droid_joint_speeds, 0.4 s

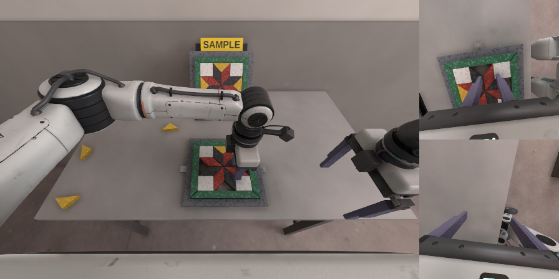R joints 112 87 -117 135 -92 86 -42, 300 -340 86, 0 0 -100, -100 0 0, 128. L joints 83 -1 -95 88 83 -85 0, 377 -86 38, 0 0 -100, -100 0 0, 40. Torso joints 339. Base. Head 0 53. Camera 144 0 500, 61 0 -79, 0 -100 0

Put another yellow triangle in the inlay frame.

[0.00, 0.00, 0.00, 0.00, 0.00, 0.00, 0.00, 0.00, 0.05, 0.02, 0.05, 0.02, 0.04, -0.05, -0.01, 0.69, 0.000, 0.000, 0.000, 0.000, 0.00, 0.00]
